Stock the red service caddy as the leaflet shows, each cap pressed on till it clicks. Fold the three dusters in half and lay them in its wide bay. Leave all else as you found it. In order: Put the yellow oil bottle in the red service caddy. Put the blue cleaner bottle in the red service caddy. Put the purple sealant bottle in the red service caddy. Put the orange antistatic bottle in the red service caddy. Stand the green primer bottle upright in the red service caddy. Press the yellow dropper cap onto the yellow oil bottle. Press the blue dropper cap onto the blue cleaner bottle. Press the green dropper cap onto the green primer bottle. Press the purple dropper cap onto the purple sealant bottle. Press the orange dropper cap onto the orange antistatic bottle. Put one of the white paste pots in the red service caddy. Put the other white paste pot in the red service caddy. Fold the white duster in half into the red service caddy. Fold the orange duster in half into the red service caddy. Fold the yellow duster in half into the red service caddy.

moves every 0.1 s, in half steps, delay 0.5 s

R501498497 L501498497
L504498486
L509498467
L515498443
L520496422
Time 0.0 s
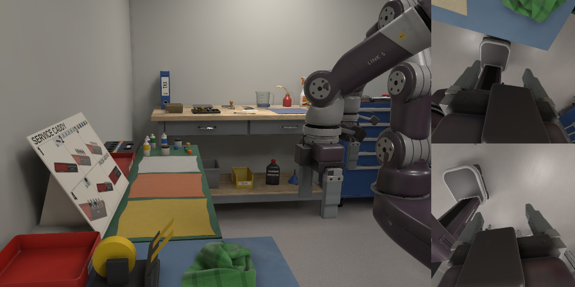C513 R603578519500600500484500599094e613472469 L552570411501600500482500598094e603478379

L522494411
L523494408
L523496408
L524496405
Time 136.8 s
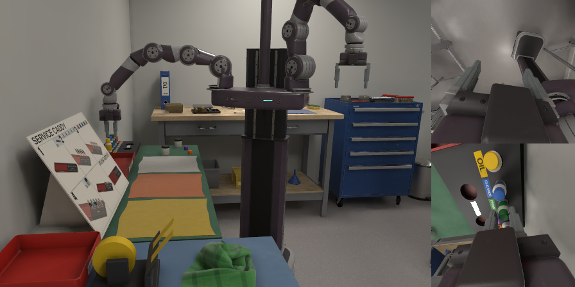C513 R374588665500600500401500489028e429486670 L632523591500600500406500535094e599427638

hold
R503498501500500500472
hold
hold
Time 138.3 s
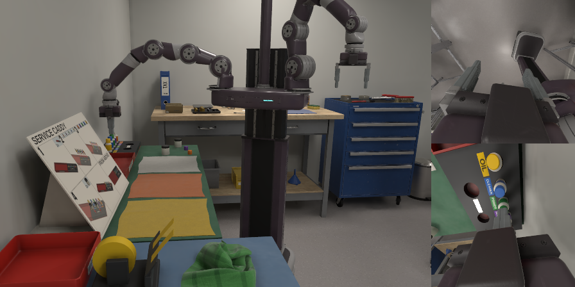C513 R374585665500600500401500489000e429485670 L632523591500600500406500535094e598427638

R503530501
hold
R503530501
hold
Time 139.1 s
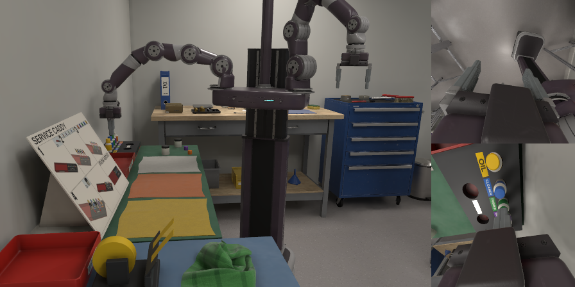C513 R375586665499600500401499489000e429486670 L634523591500600500406500535094e599427638

R504480501500500500529
R504472501
R506472500
hold
R500494500
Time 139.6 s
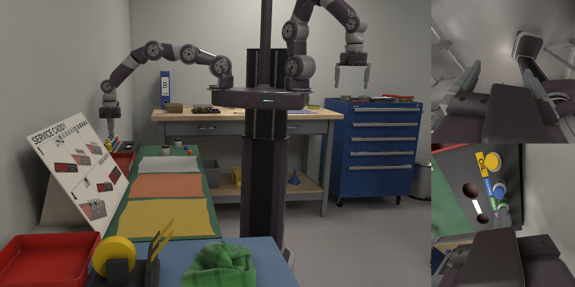C513 R374586665500600500401500489000e429485670 L632523591500600500406500535094e598427638

hold
hold
R504498501
hold
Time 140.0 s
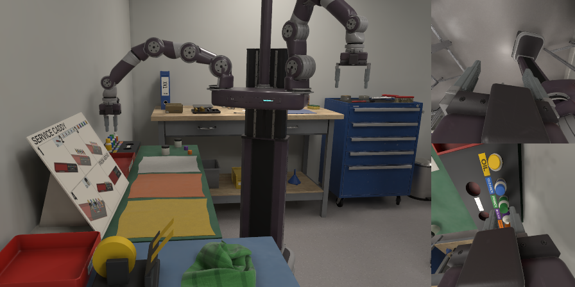C513 R375581665500600500401500489029e430482670 L633523591500600500406500535094e598427638

hold
hold
hold
R516492503
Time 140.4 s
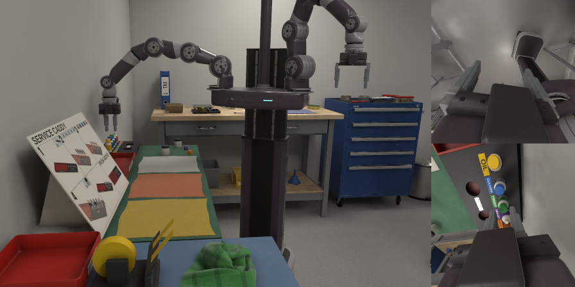C513 R374581665500600500401500489029e430482670 L632523591500600500406500535094e598427638

R532484505500498500500
R550476509
R564476511
R571480512
R572488512
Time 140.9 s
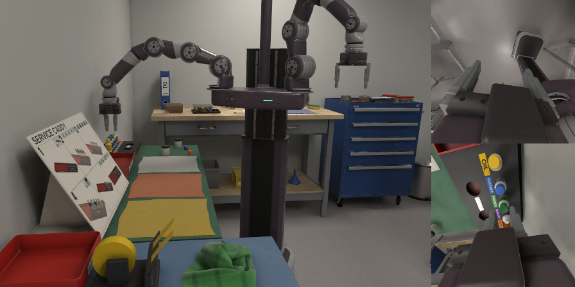C513 R375581665500600500401500489029e430481670 L632523591500600500406500535094e598427638

R573496514
R573498514
R573498514
R572498512
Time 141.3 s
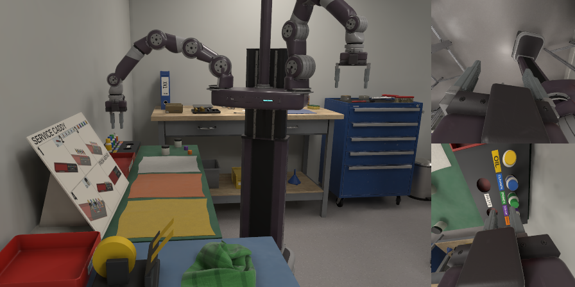C513 R385577666500600500401500488029e436469671 L632523591500600500406500535094e599427638

R572502512
R572504512
R571506512
R572506512
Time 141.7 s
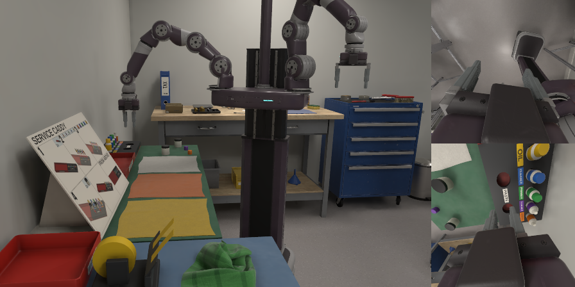C513 R400576669499600500401499488029e441461672 L632523591500600500406500535094e598427638

R572508512
R571508512
R571508512
R572508512
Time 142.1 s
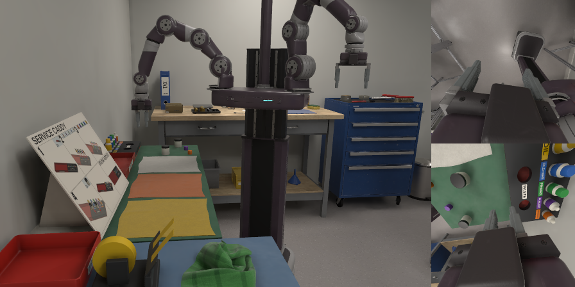C513 R415577672500600500401500488029e445456673 L632523591500600500406500535094e598427638

R572508512
R571508512e498500511 Le500502500
R569508513
R571508512
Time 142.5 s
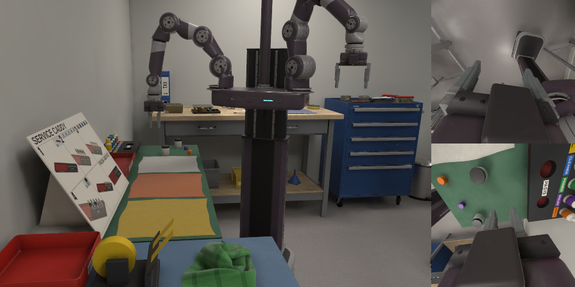C513 R429579674500600500401500488029e449454675 L632523591500600500406500535094e598427638

R570508511
R570510511
R561518510
R548528508
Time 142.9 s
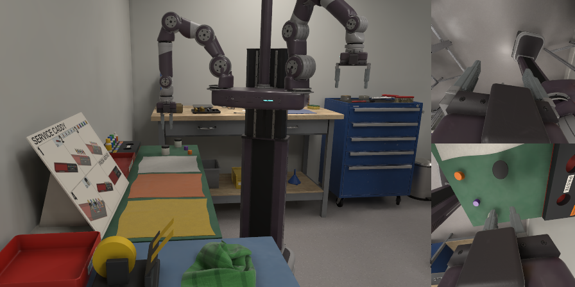C513 R444581677500600500401500488029e449454677 L633523591500600500406500535094e598427638

R530546506
R511556502
R503548501
R502532499
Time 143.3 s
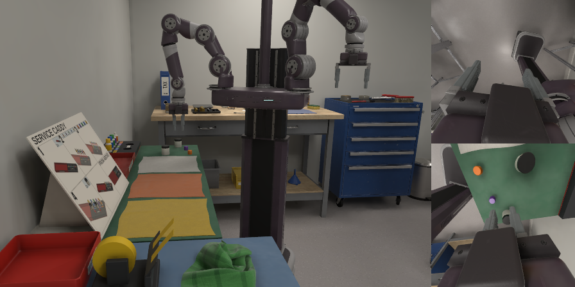C513 R458583679500600500401500488029e449457680 L633523591500600500406500535094e598427638

hold
R502502499
hold
hold
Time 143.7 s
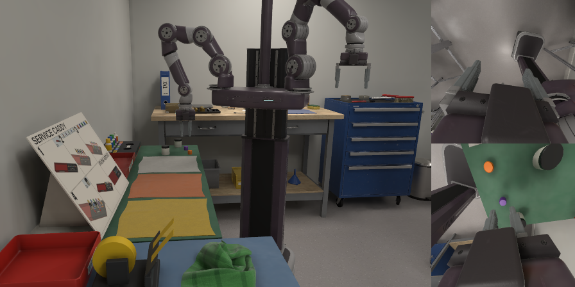C513 R463593680500600500401500488029e443470682 L633523591500600500406500535094e598427638

hold
hold
R500500500
R497500499
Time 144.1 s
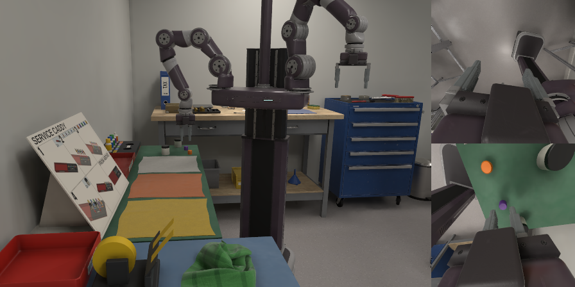C513 R463596680500600500401500488029e442472682 L633523591500600500406500535094e598427638

hold
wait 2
R502500499
R502502499
R502506499
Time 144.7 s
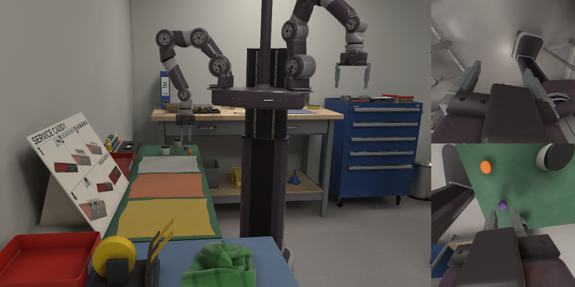C513 R463596680500600500401500488029e442472682 L632523591500600500406500535094e598427638

R502508499
R504510499
R502510499
R501512497
R501510497
